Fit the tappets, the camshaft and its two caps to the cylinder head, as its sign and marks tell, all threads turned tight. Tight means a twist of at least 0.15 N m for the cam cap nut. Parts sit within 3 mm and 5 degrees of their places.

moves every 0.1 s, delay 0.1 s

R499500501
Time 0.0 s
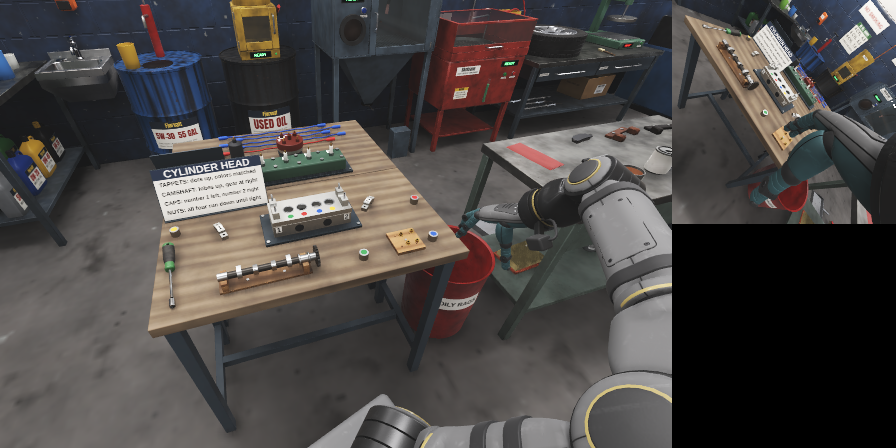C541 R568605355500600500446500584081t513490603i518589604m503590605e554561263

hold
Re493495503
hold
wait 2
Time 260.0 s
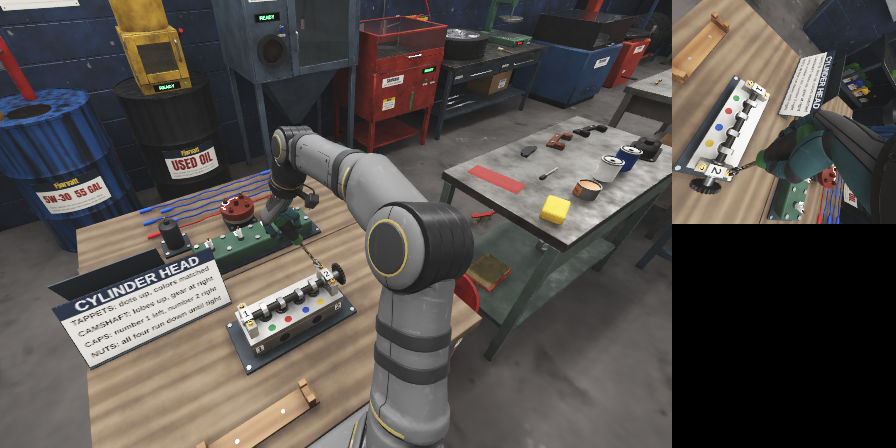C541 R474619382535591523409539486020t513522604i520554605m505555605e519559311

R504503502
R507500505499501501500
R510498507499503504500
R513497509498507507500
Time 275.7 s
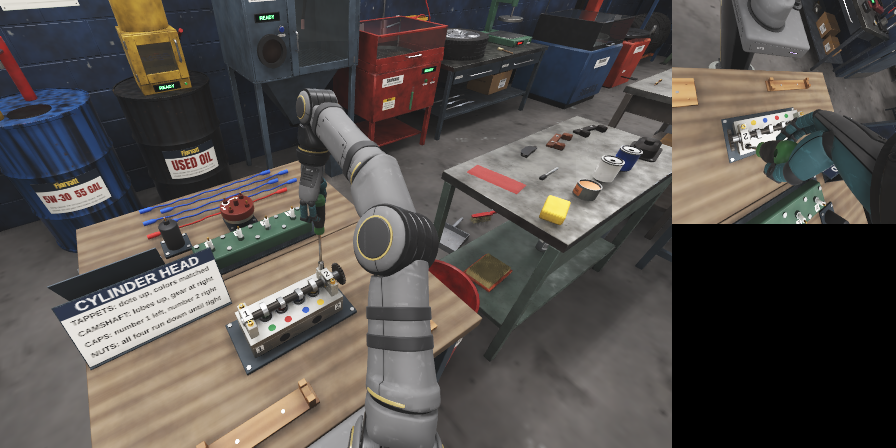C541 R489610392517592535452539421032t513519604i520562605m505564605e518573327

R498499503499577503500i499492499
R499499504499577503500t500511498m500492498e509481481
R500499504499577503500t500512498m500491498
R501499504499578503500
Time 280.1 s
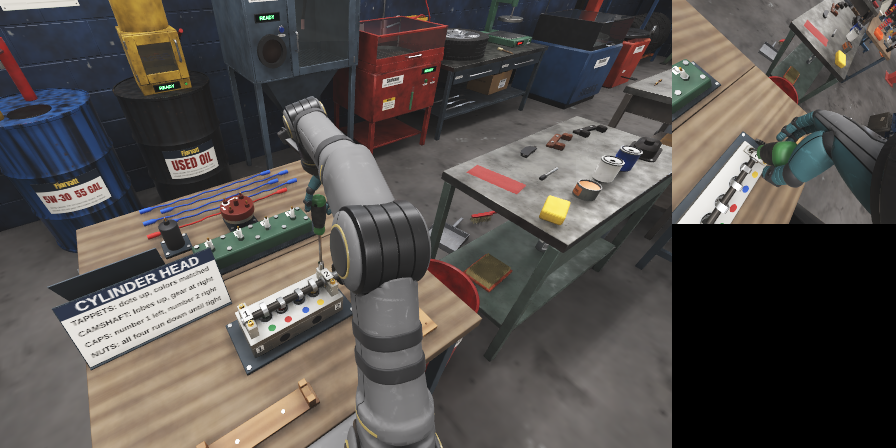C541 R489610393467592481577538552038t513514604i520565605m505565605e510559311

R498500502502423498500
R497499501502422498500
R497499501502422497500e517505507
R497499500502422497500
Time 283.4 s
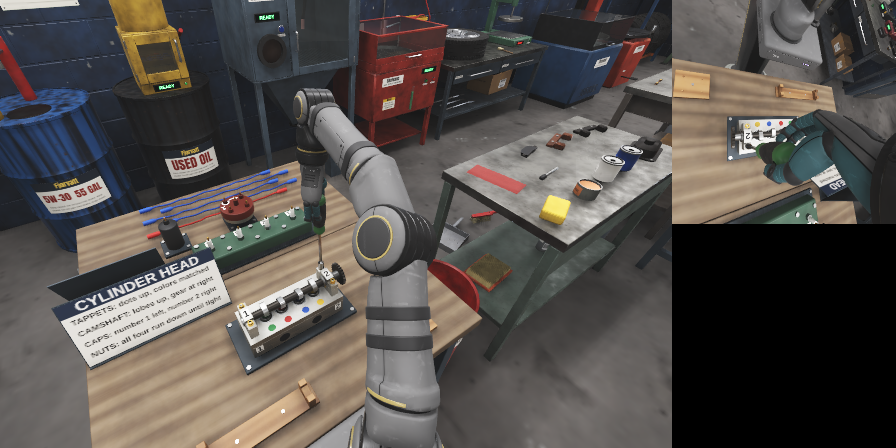C541 R489610392511592539468540414030t512518604i520561605m505560605e517573327

R497499503498577503500t501509498i499494499m500495499
R498499503498577503500
R499500504499577503500t501510498i499493499m500494498
R500500504499577503500m500495498
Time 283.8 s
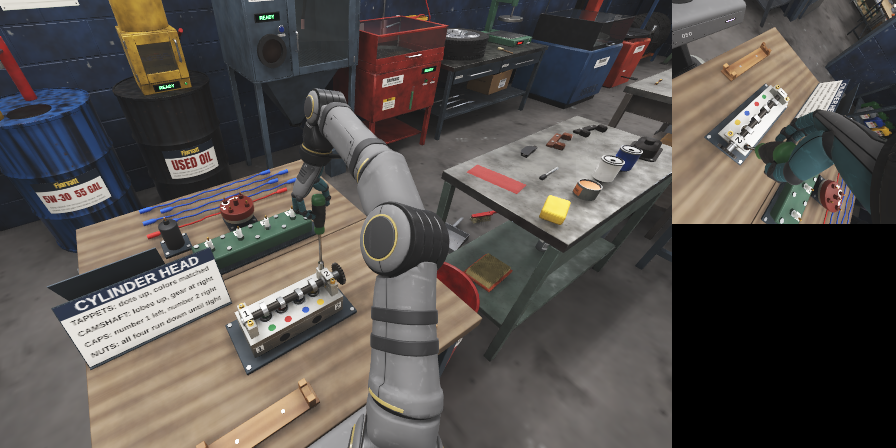C541 R489610392533593519415538463029t513519604i520561605m505560605e520569324

R501500504499578503500t502511498m500494498
R501500504499578503500t502513497i499492498m500494498e499480478
R502500504499578503500
R502500503499577503500t502514497i499491498m500493498
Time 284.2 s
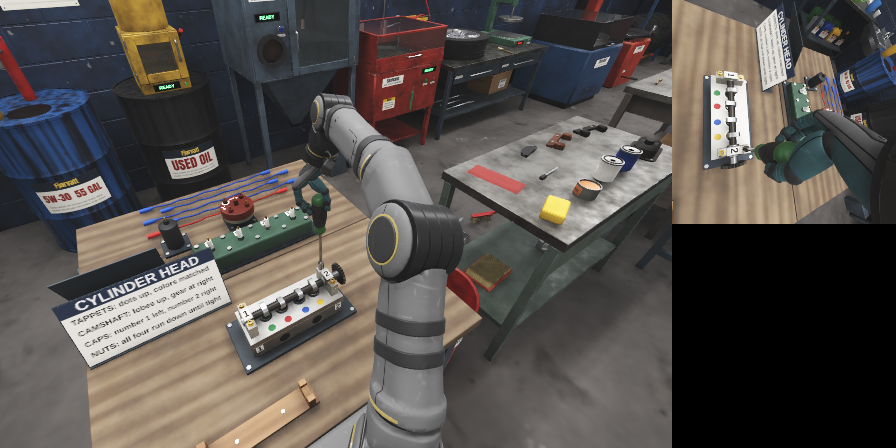C541 R489610393534593488414536537028t513519604i520560605m505559605e520563317

R503500503499577503500
R503500502499577503500
R504500502499577503500
R504500501499578502500
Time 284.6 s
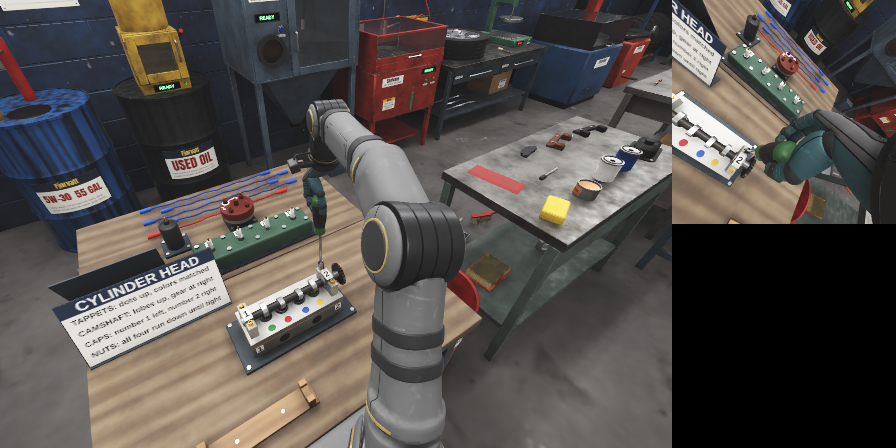C541 R494609392512594467466535587028t513519604i520560605m505559605e523557310

R504500500499578502500
R503500499499578502500
R503500498499578502500
R503500498499577502500
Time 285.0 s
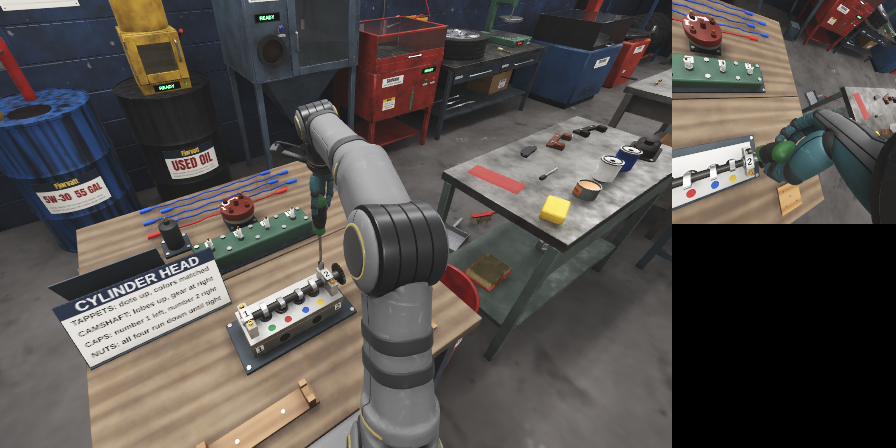C541 R489611393482593468541537584028t513519604i520560605m505559605e512557309

R502500498499577502500
R501500497499577502500
R500500497499578502500e490513517
R499500496498578503500
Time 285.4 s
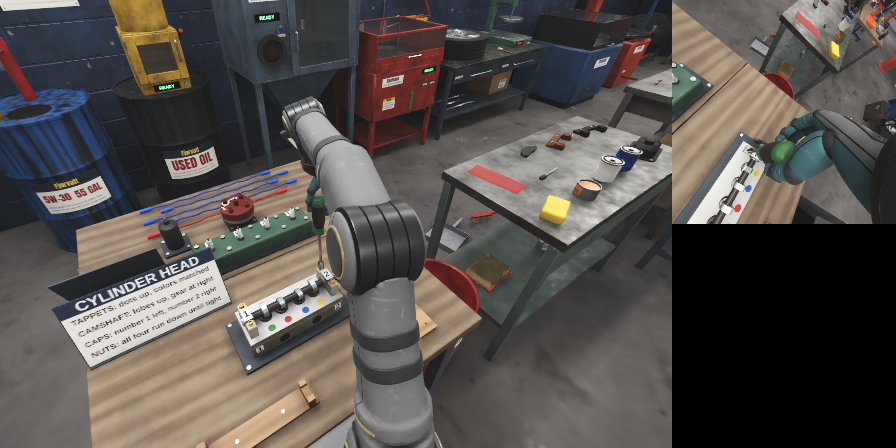C541 R489610393462592492588539527028t513519604i520560605m505559605e508559312

R499500496498578503500
R498500497498576503500
R498500498499567502500
R497500499499555502500
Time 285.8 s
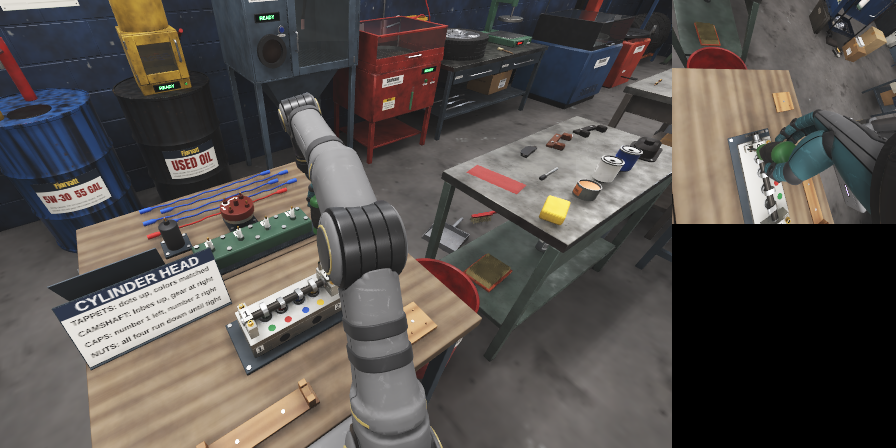C541 R489611392466592522579540454029t513519604i520560605m505560605e505564317

R498500499500536502500
R499500500500520501500
Rt501513498i499493499m500494499
Rt501510498i499494499m500495499
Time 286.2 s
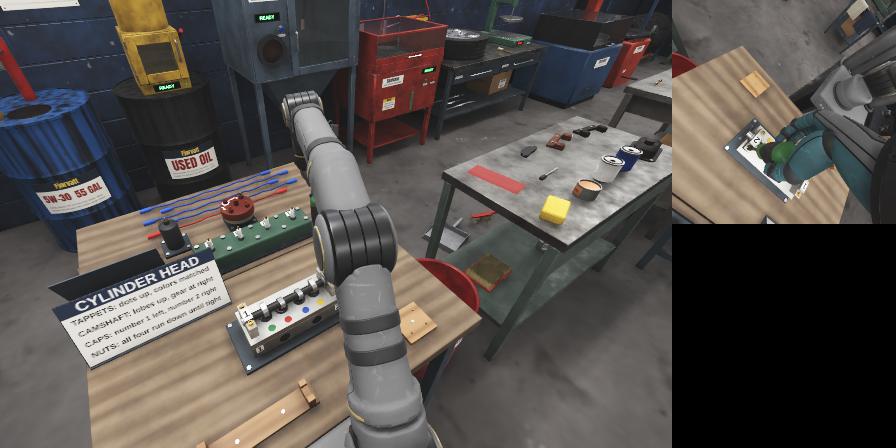C541 R489611392479591534548540422029t513518604i520560605m505560605e504567320

hold
hold
R500500501501498501500t500508499i499495499m500496499
R500500501501494501500t500503500i500498500m500499500
R501500501501484500500t500499500i500501500m500501500
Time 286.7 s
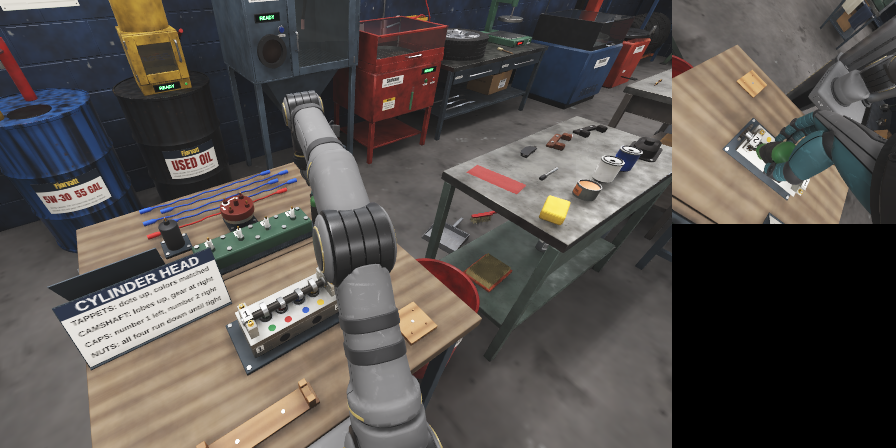C541 R495609391479592534547540421029t513518604i520560605m505560605e509566320

R501500502501471500500t500499500i500501500m500502500
R502500503501454499500t500498500i500502500m500502500
R502500503501440499500t500498500i500503500m500503500
R502500503502430498500t500497500i500504500m500503500
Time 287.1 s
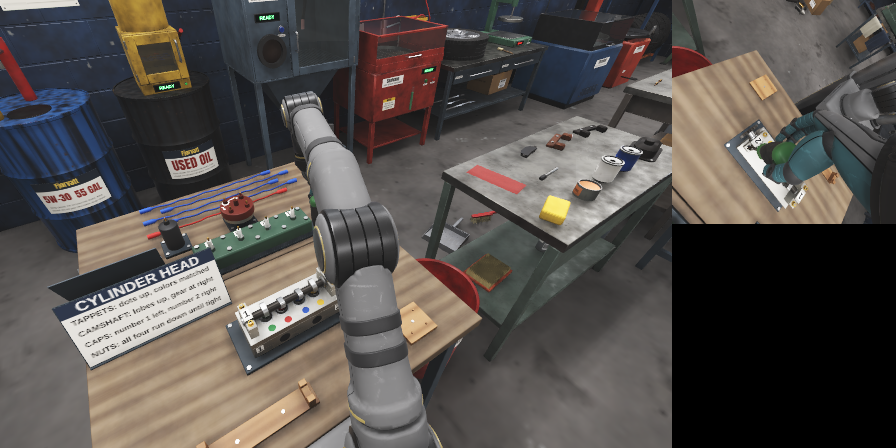C541 R489611392471591529565541435033t513516605i520562606m505561605e504566319

R501499503502426498500t500497500i500503500m500503500
R500499503502423497500t500497500i500501500e513486483
R500499504502423497500t500499500
R499499504502423497500
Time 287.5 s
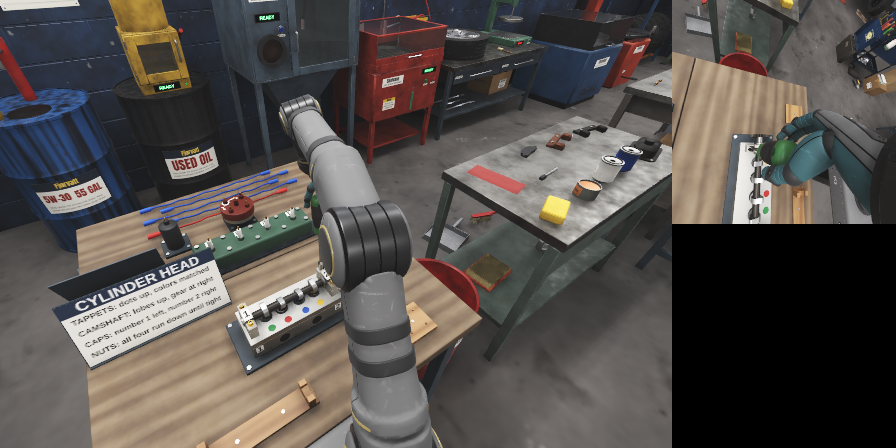C541 R489611393460592504592540498040t513513605i520566606m505565605e506561314

R498499503502423497500t500501500
R497499502501422497500
R497500502501422497500
R497500502502422498500
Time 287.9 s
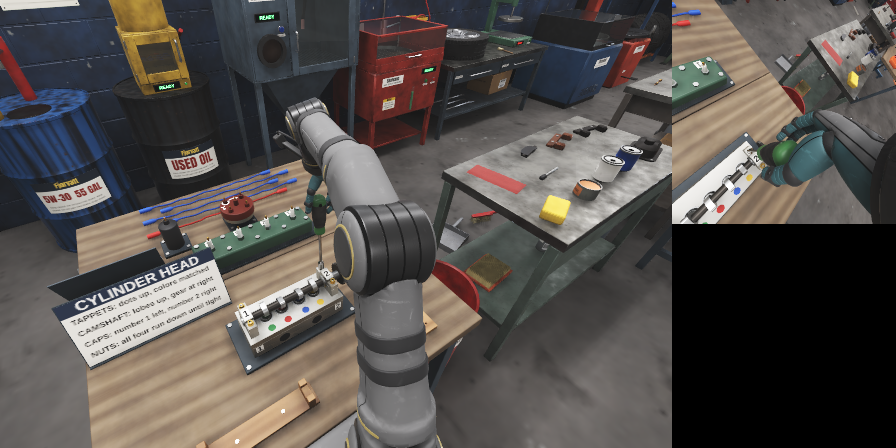C541 R489610393472593476565537567040t513513605i520565606m505565605e511558310

R497500502502423498500
R497499501502423498500
R497499500502423498500e517506511
R498500499502422498500
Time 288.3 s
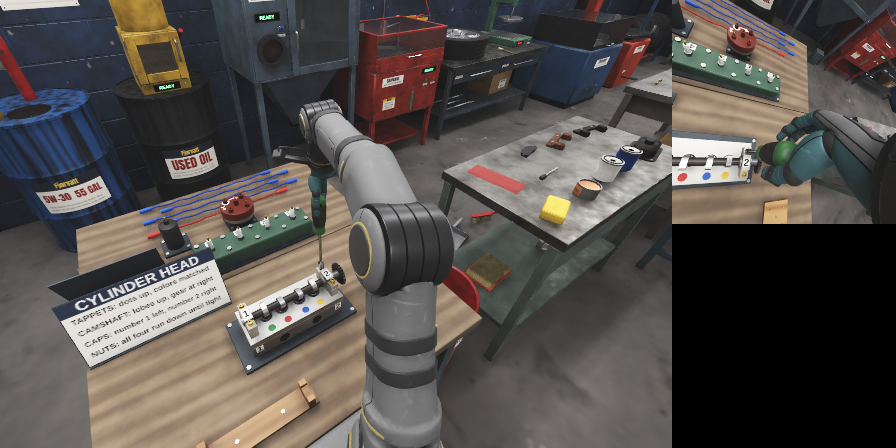C541 R489610393500593465496535593039t513513605i520565606m505565605e515558310

R498500498502422498500
R498500498502422498500
R498500498502423498500
R499500497501423498500
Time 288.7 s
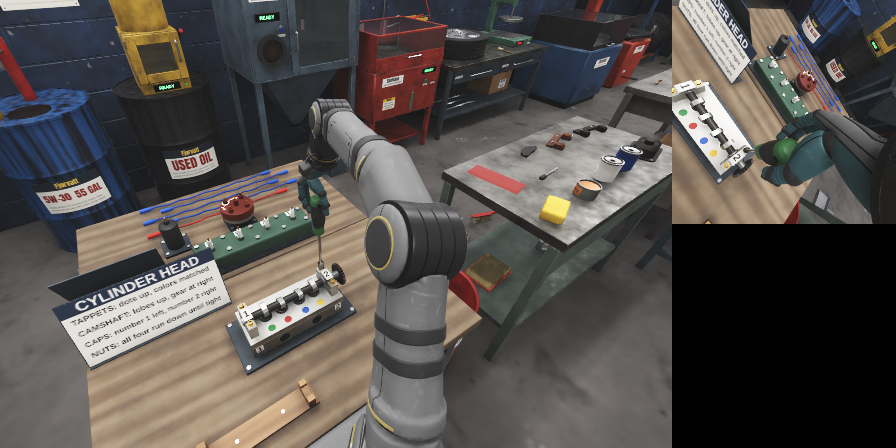C541 R489611392528594478429535561039t513514605i520565606m505565605e519561314

R500500497501423498500
R501500497501422498500
R501500497501422498500
R502500497501422498500
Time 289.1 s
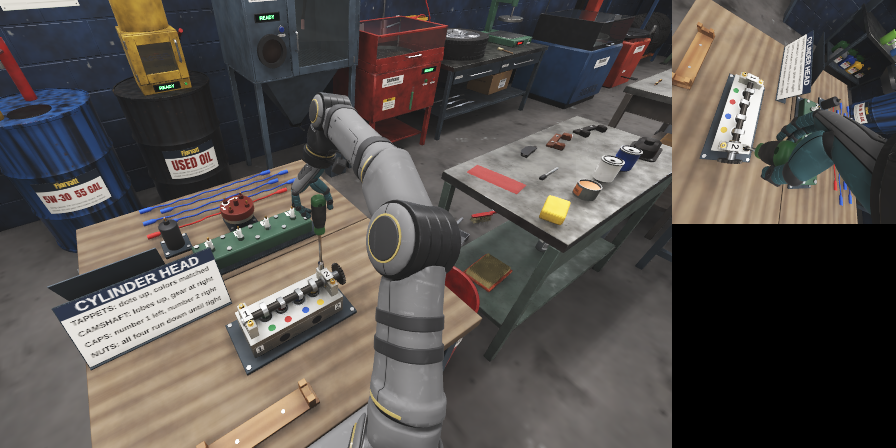C541 R489611392536593507407537491039t513514605i520565606m505565605e521567321

R502500497501423498500
R503500498501423498500
R503500498501425498500e494511509
R503500499501433498500
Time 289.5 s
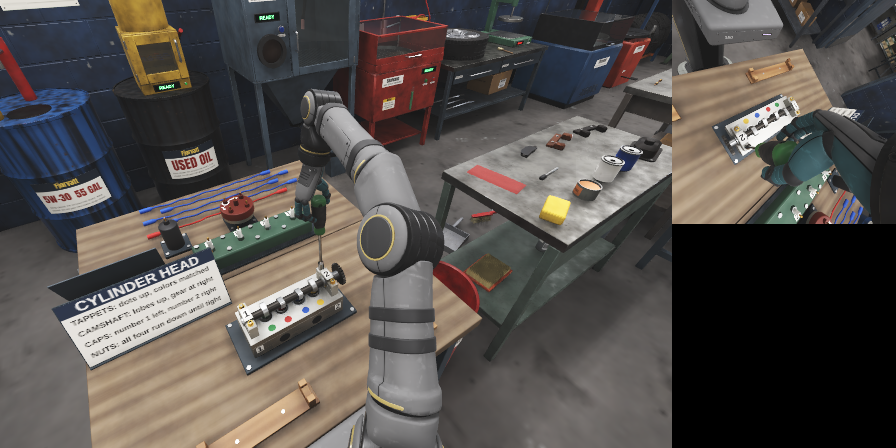C541 R489611392521592534444539427039t513514605i520565606m505565605e518572326

R502500499501445498500
R502499500500463499500
hold
hold
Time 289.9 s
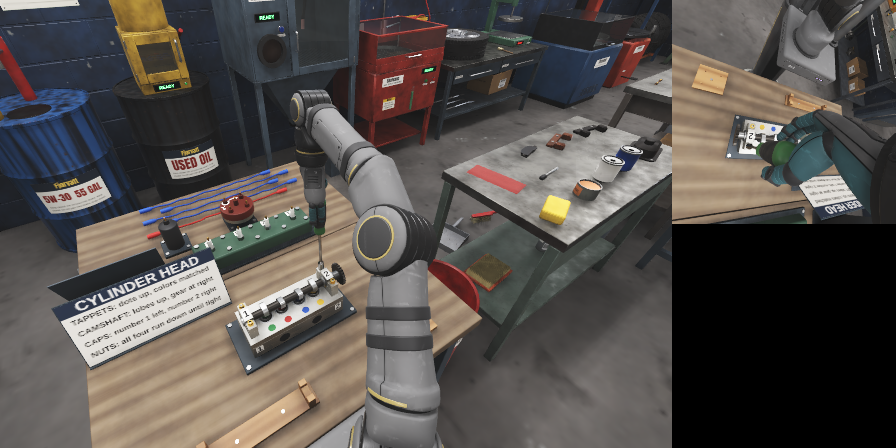C541 R489610392498591541499541409039t513514605i520565606m505565605e517573327

hold
hold
hold
hold
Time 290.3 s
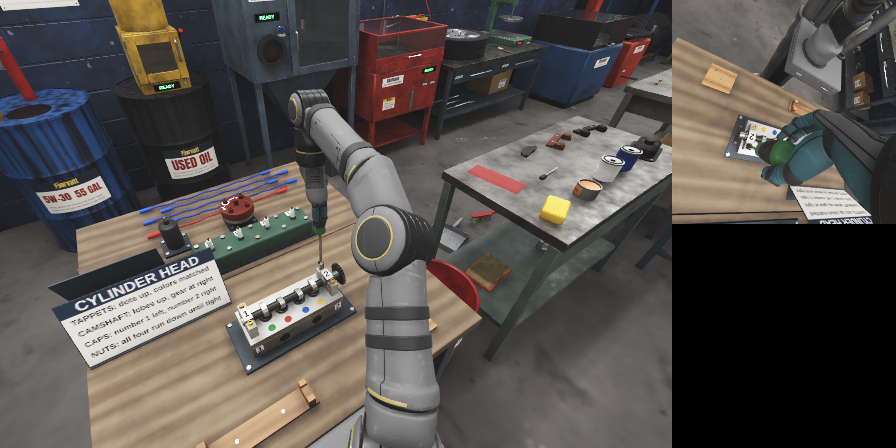C541 R489610392495591540506540409039t513514605i520565606m505565605e517574327

hold
Rt499501500i500499500
R500500500500502500500t499505500i500494500m501495500
R499500500500506500500
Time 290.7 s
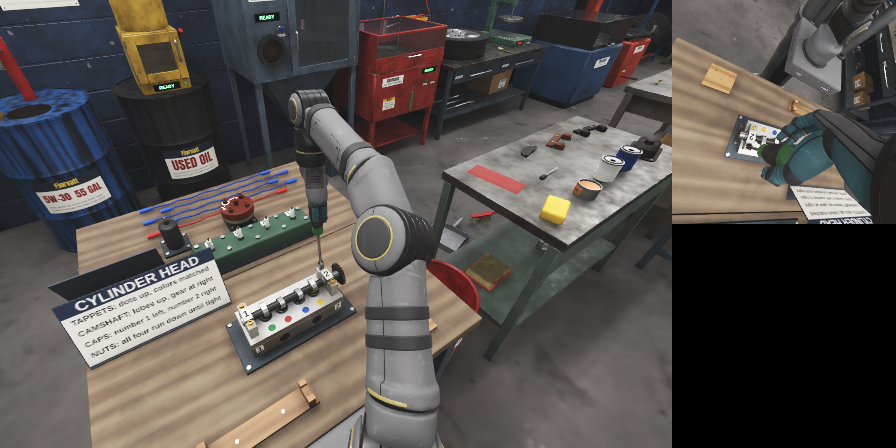C541 R489610392495592540506540409039t513514605i520565606m505565605e517574328

R499500500500516500500t500505500i500494500m500495500
R498499501500529501500t500501500i500499500m500499500
R498499501500546501500t501506499i499497499m500497499
R497500501499560502500t501512497i499494498m500495498
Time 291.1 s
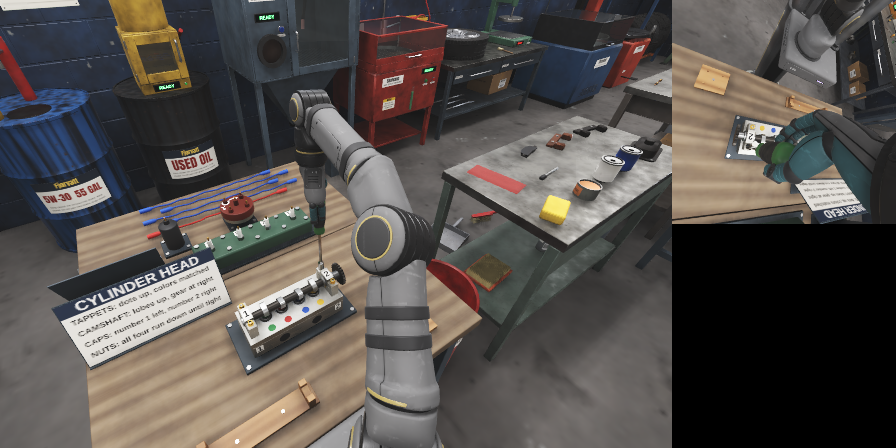C541 R489610392500592540494540409031t512517605i520560606m505562605e517574328

R497500502499570502500t501515496i499493498m499493497
R497499502499575503500t501513497
R497499503499577503500t501513497i499492498m500492498
R498499503499577503500
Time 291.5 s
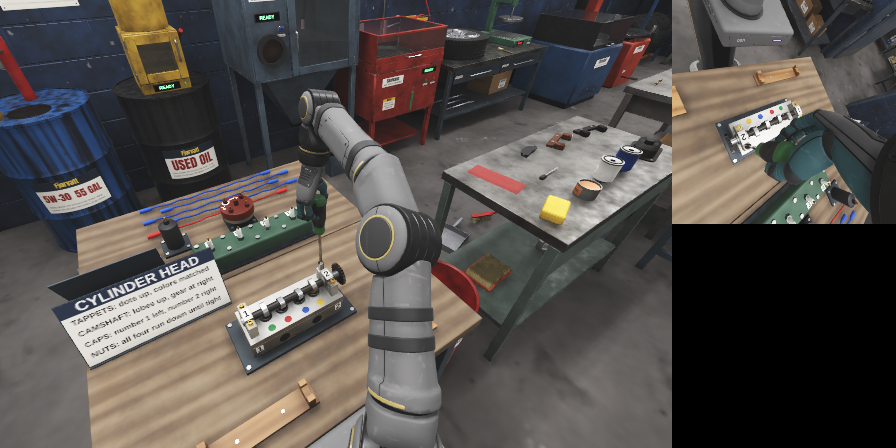C541 R489611392524592531437539432028t513520604i520559605m505561605e519572326

R499499504498577503500
R500499504498577503500
R501499504498578503500e502480478
R501499504499578503500e498480477
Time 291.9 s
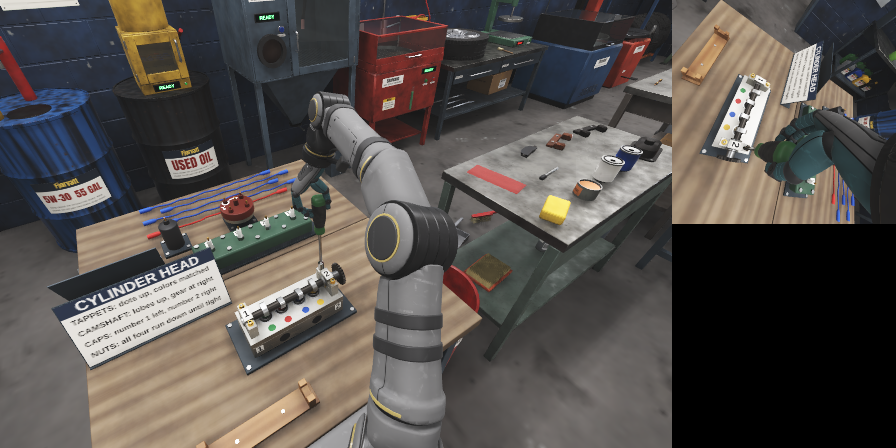C541 R489611393537593504407537499027t513520604i520559605m506561605e520566320

R502499503499578503500e495482478
R502499503499577503500
R503499503499577503500
R503499502499577502500
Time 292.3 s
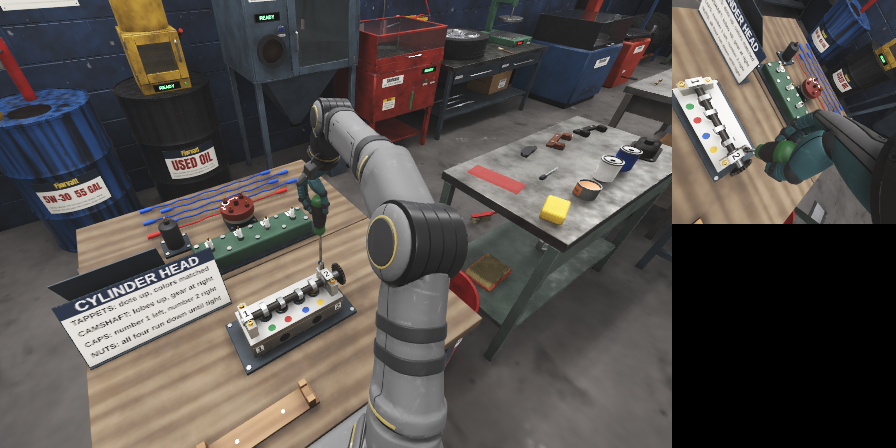C541 R489611393525594475435535568027t513520604i520559605m506561605e519561314

R504499502499577502500
R504499501499578502500
R504499500499578502500
R503499499499578502500
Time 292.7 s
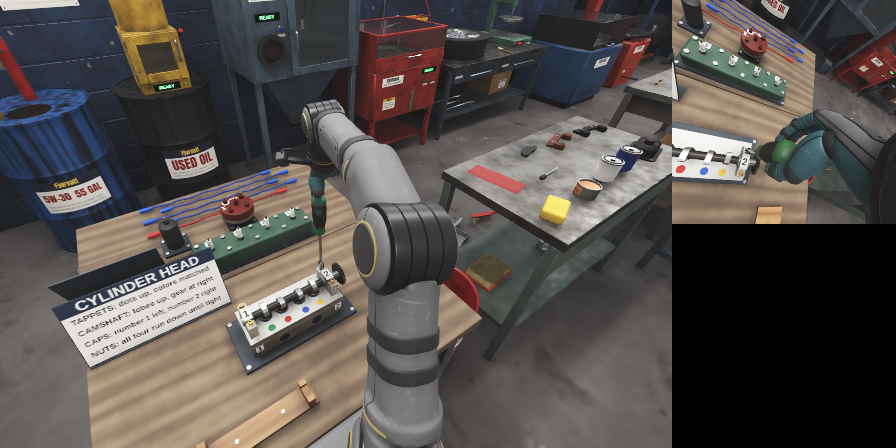C541 R489611393497593464504536593027t513520604i520559605m506561605e515558310

R503499498499578502500
R503499498499578502500
R502499498499578502500
R502499497499577502500
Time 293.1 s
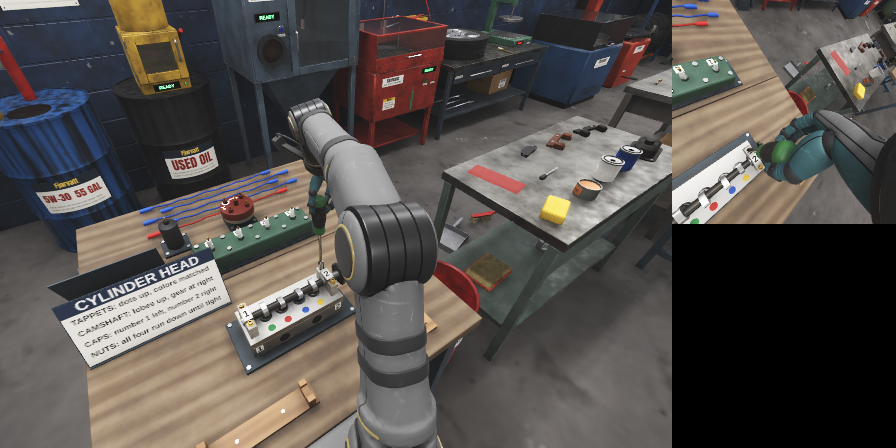C541 R489611393469592478570538560027t513520604i520559605m506561605e510558310

R501499496499577502500e490512516
R500499496498577502500e491514518
R499499496498577502500e492515519
R498499497498576502500e493516519
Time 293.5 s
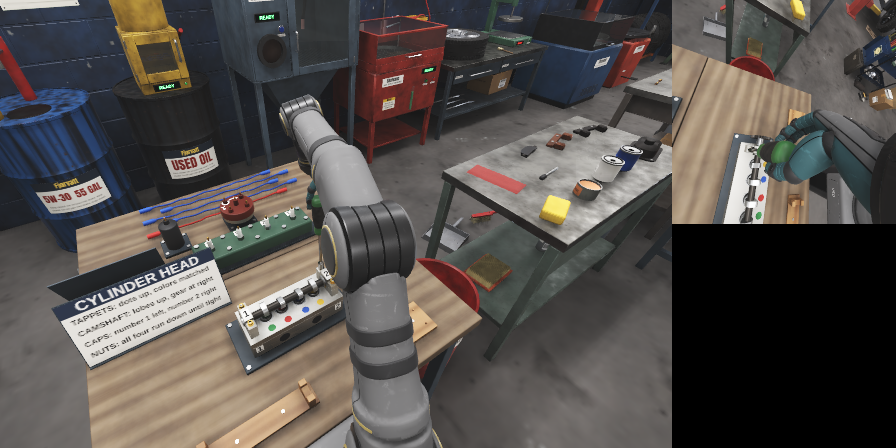C541 R489610392460592507591540489028t513520604i520559605m506561605e506561314

R498500497499567502500
R498499498499555502500
R499499499499537501500
hold
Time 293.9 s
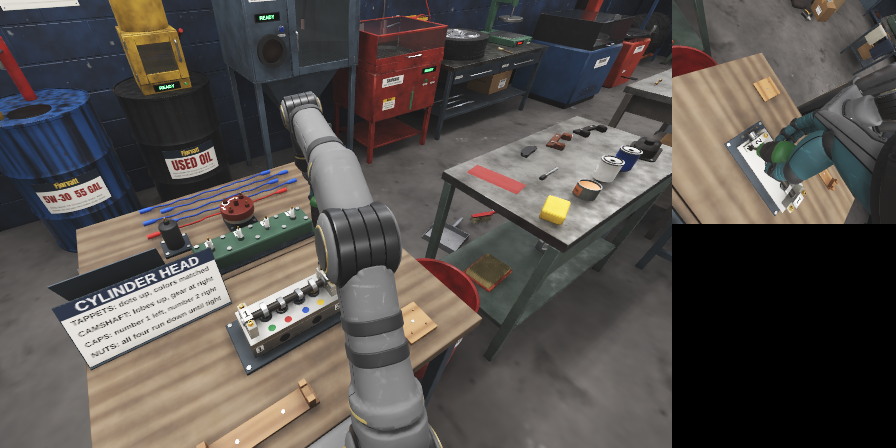C541 R489611392474591531559541431028t513520604i520559605m506561605e504566319

hold
hold
hold
Rt500513497i499493499m499492498
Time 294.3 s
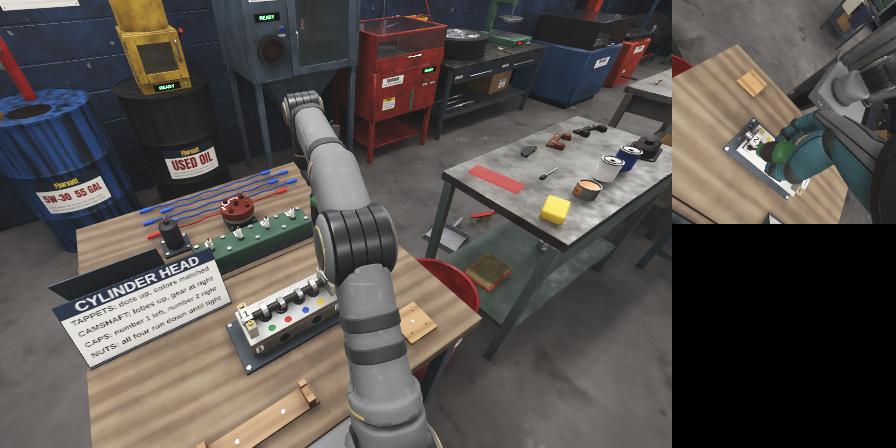C541 R489611392479592534546540421028t513520604i520559605m506561605e504567321

Rt500510498i499495499m499494498
R500500500501498501500t500503500i500498500m500498500
R500500501501494500500t500499500i500501500m501500500
R501500501501484500500t500499500m501502500
R501500501501471500500t500499500i500502500m500502500
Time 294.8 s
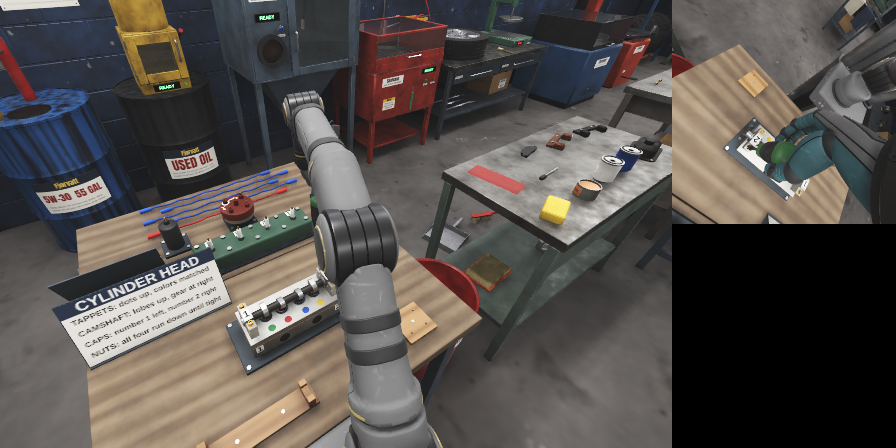C541 R489611392478591534548541423030t513518605i520560605m506562605e504567320

R502499502501453499500t500498500i500502500m500503500
R502499503502437498500t500497500i500503500m500503500
R502499504502426498500t500497500m500501500
R501500504502420498500i500502500
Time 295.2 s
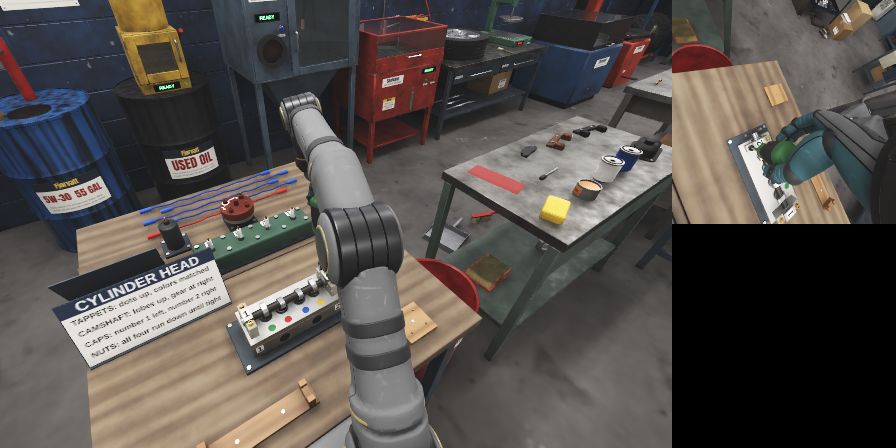C541 R489611393465591521580541455036t513516605i520563605m506565605e505565318

R500500503501418497500
R500500503502417497500t500499500
R499499503502417497500i500501500
R498499503502417497500e517491488
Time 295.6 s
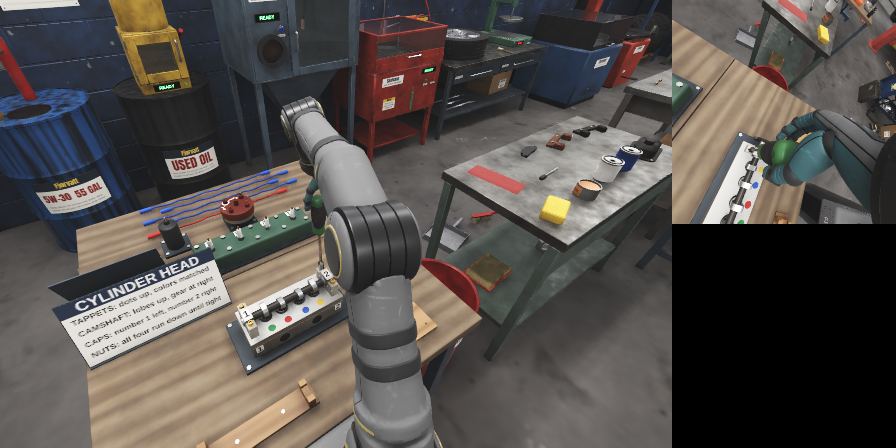C541 R489611393462592489586539532038t513514605i520564605m506565605e508560312

R498499503502418497500
R497499502502418497500
R497500502502417497500
R496500501502417498500
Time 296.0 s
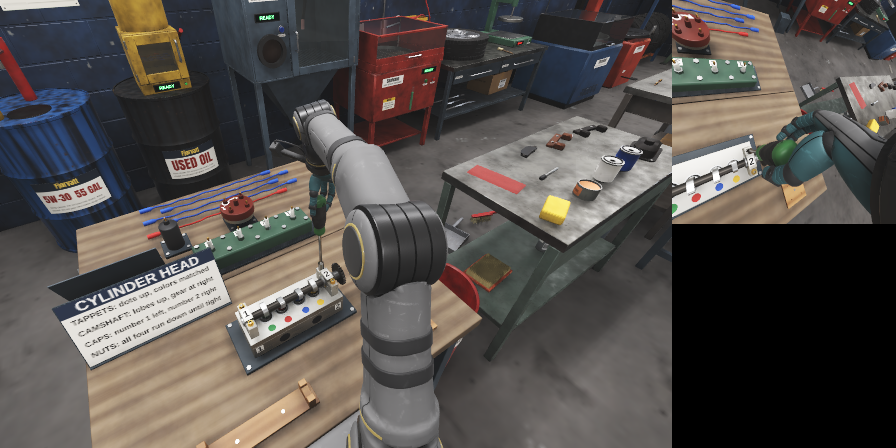C541 R489611393485593466531536588038t513514605i520565605m506565605e512558309

R497500500502417498500
R497500499502417498500
R497499499502417498500
R498500498502417498500e515517522
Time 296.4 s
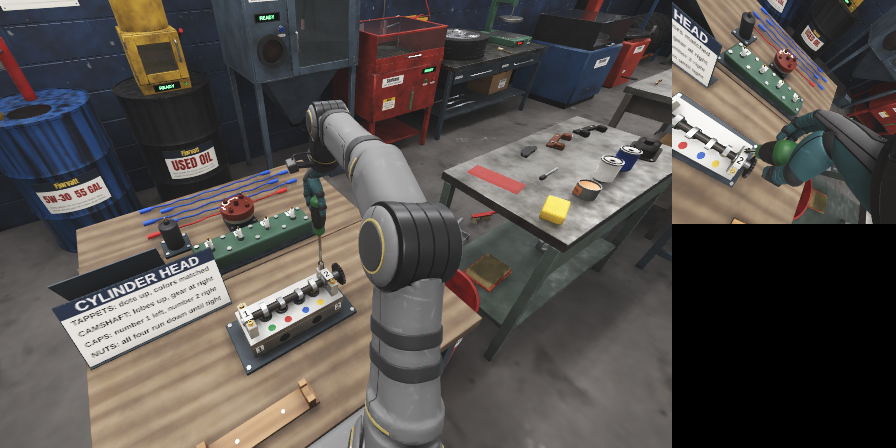C541 R489611392518594470453535581038t513514605i520565605m506565605e517559311

R498500498502417498500
R499500497502417498500
R500500497502417498500
R501500496501418498500
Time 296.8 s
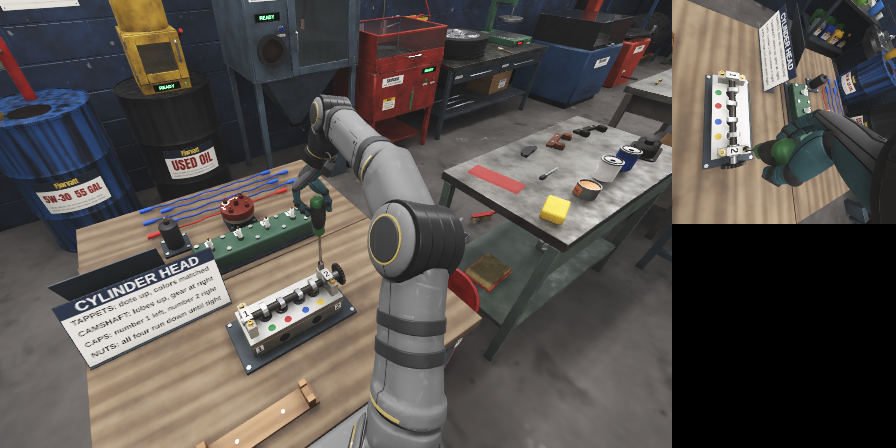C541 R489611392536593497408536516038t513514605i520565605m506565605e521564318

R502500497501418498500
R502500497501418498500
R503500497501417498500
R503500498501419498500
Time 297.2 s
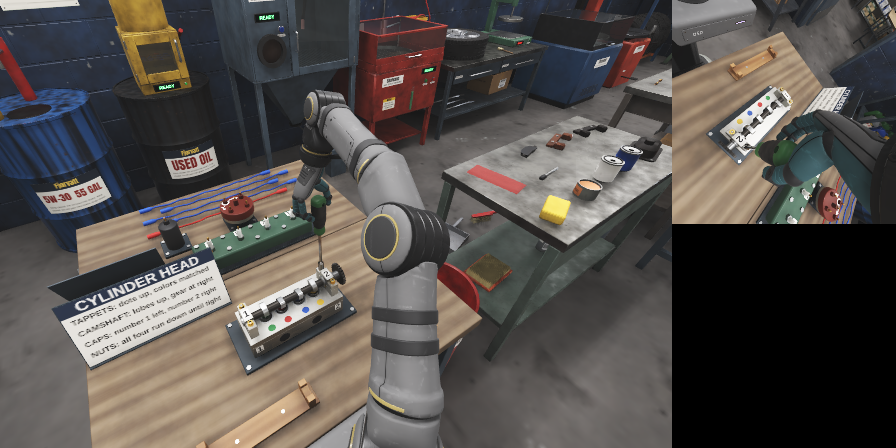C541 R489611392527592528429539441038t513514605i520565605m506565605e520570324

R503500499501429498500
R502500499501443498500
R501500499500462499500
hold
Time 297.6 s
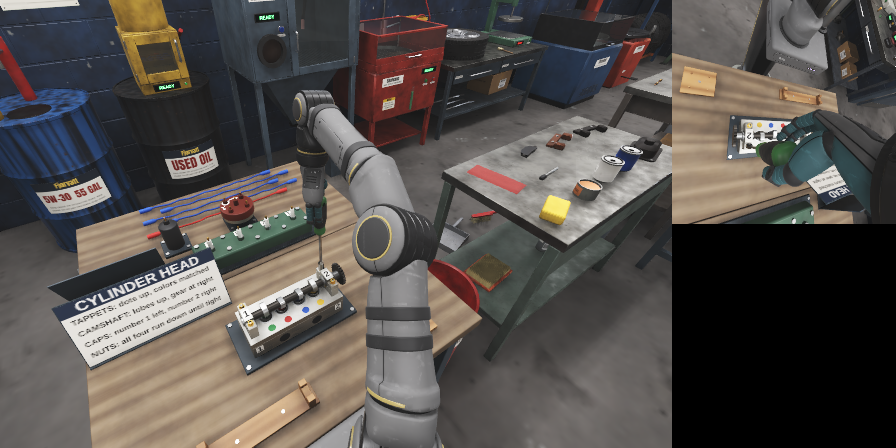C541 R489611392503591541488541409038t513514605i520565605m506565605e517573327

R500500500
hold
hold
hold
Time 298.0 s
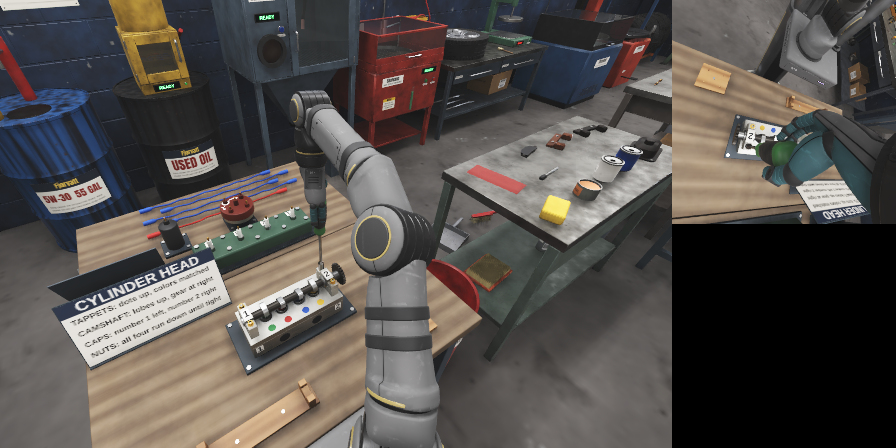C541 R489611392498592540499540408038t513514605i520565605m506565605e517573327

R500500500500502500500t500503500i500497500m499497500
R500500500500506500500t500505500i500492500m499492500
R500499501500516500500t500505500m500495500
R499499501500529500500t500505499i499498499m500498499
R498499501499546501500t502519495i498494498m500493497e506500500
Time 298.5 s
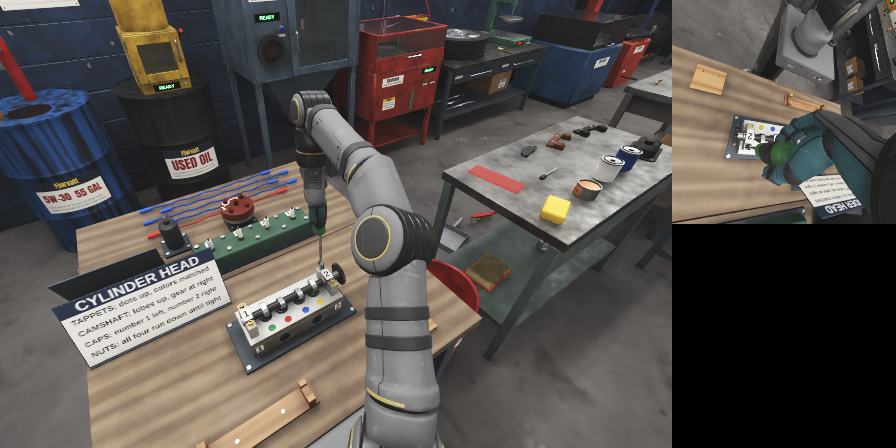C541 R489611392501592540491540409034t513515605i521561606m505562606e517573327

R497499502499561502500t503530490i498487496m499487495
R497499502499571502500t503532489i498484496m499483494
R497499503499576502500t502527491
R498499503499578502500t502528490i498483496m500481493
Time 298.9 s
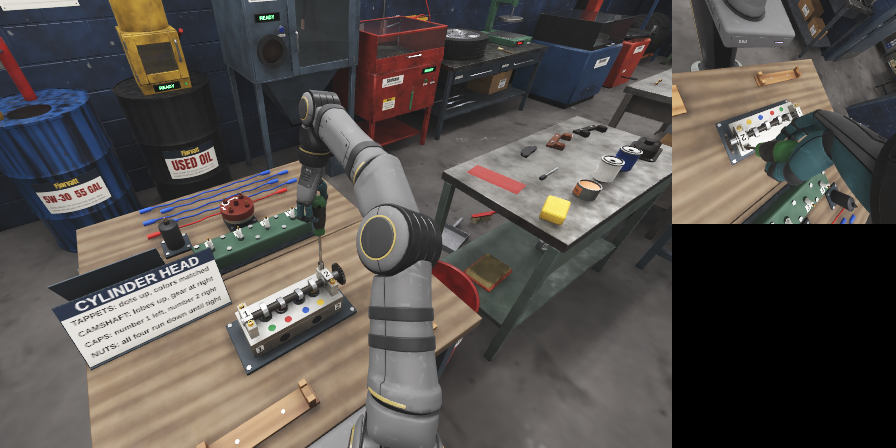C541 R489611392523592531439539431030t513521604i520562605m504564605e519573327

R499499504499578502500
R500500504499578502500
R501500505499578502500
R501500504499579502500
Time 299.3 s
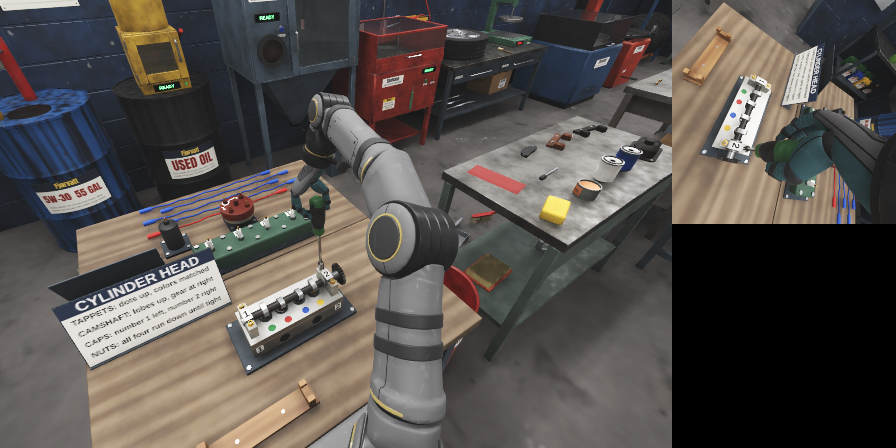C541 R489611392536593504407536498029t512521604i520561605m504563605e521568322

R502499504499579502500
R503499503499579502500
R503499503499578502500
R504499503499578502500
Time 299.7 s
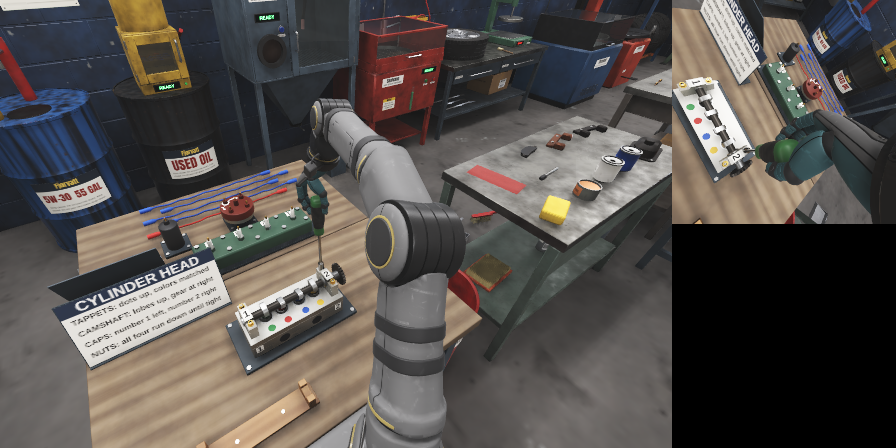C541 R489611393525594475435535567029t512521604i520561605m504563605e519561315

R504499502499578502500
R504499501499575502500e488494490
R504499500499570502500e489497494
R503499499499563502500e491499498
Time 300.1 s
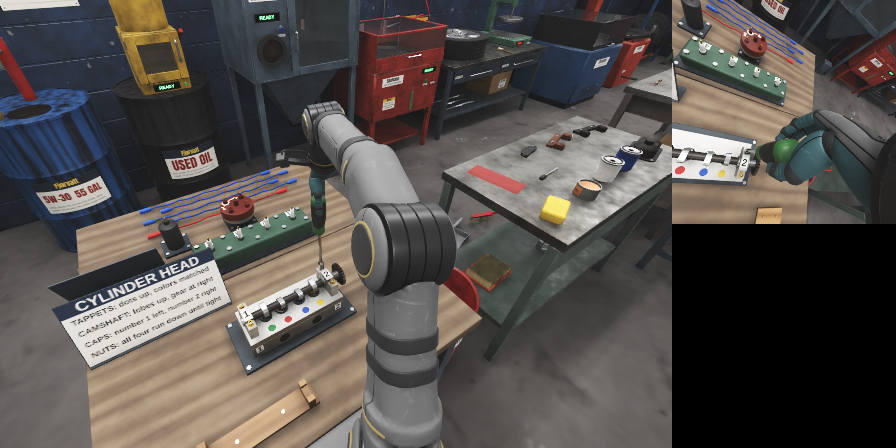C541 R489611393497594465503535593029t511521604i521561605m504563605e515558310

R502499499499553501500
R501499499499537501500
hold
Rt508527490i497484495m500480493
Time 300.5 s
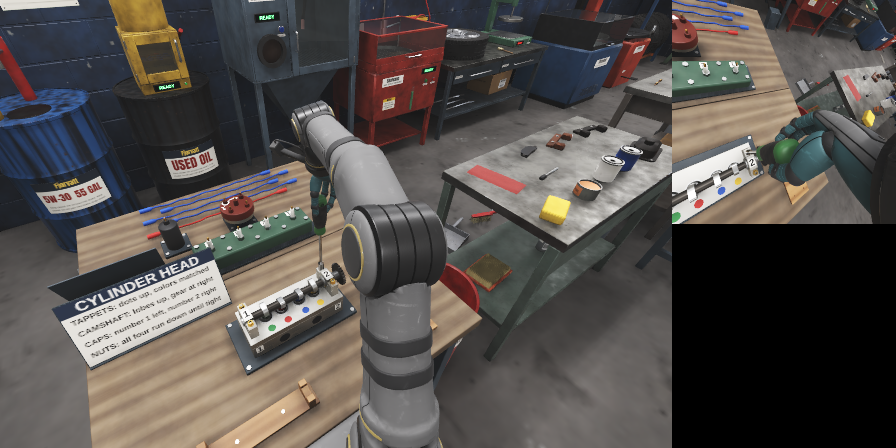C541 R489611393478593472550536579028t508521603i521561605m504564605e512557309

hold
R501499500t510527490
hold
hold
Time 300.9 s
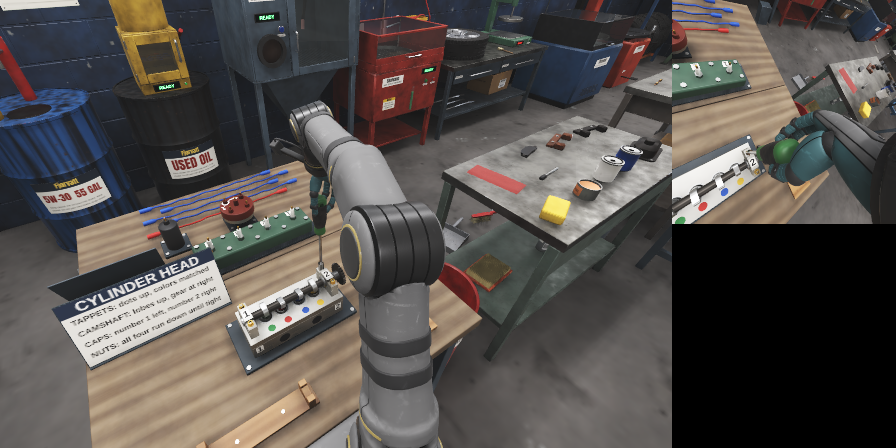C541 R489611393477593473553536577028t509521603i521561605m505563605e512557309

R501499499498514501500
R501499498498528501500
R502500498498539501500t510528489i497483495
R501500497498541502500
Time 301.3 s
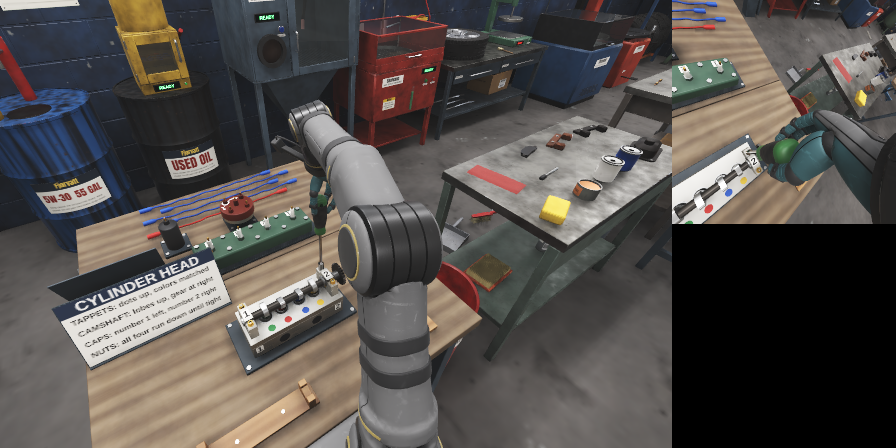C541 R489611393472593476564536568029t509521603i521561605m505563605e511558309

R502500498498532501500
hold
Rt512528490
R500500499499504501500
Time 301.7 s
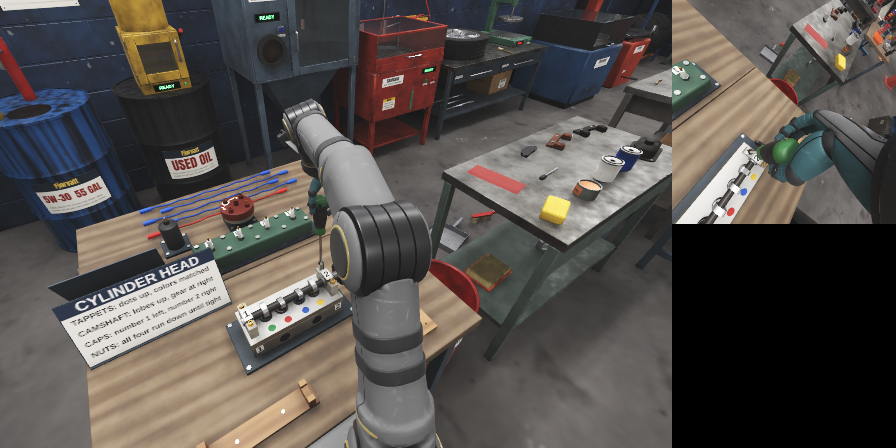C541 R489611393466593486581537545028t508521603i522560605m505563605e509558310

hold
hold
Rt514528489m500480492
R500500500498503501500
R500499499498514502500
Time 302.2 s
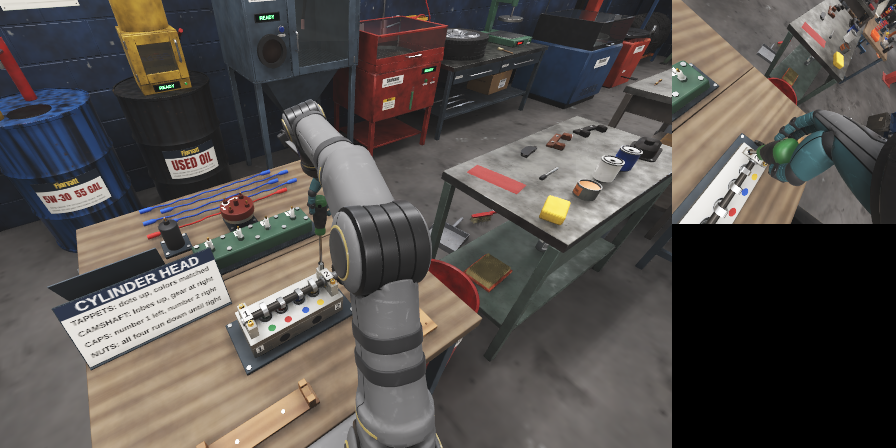C541 R489611393466593487582537544028t509521603i522560605m505563605e509558310

R500499499498524502500t514528489i495482494
R500499499498524502500
R500499499
hold
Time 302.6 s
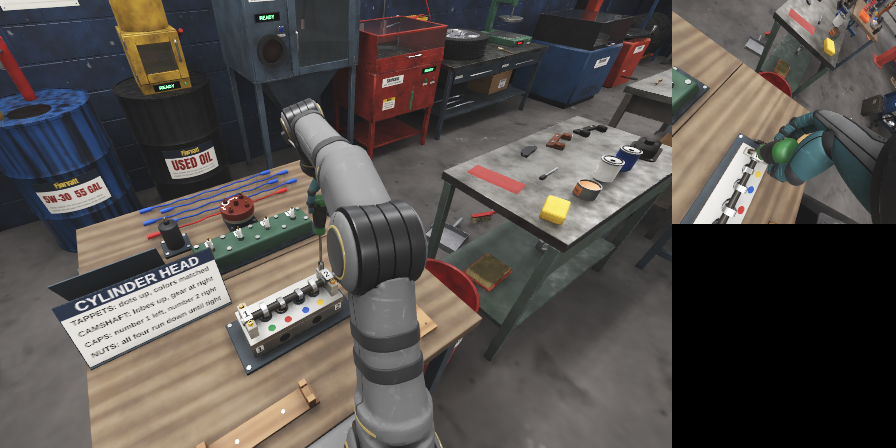C541 R489611393463593492588537530029t509521603i522560605m506564605e508559311

Rt515529488
hold
hold
R500499500499495501500t512522493i496485496m499484495
